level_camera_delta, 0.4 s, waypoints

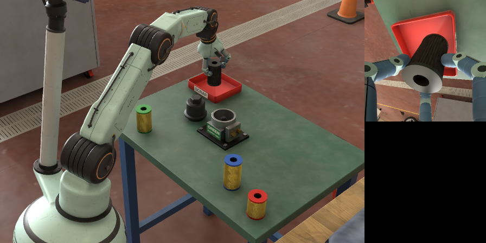R 125 993 1768, 19 93 30, -98 17 8, 51, tips 0 -33 146, 29 17 146, -29 17 146. Base. Camera 1131, 0 58 82, 100 0 0

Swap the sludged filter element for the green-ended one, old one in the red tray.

R497510541501495499485t500526489i467482482m532480483 B500500500
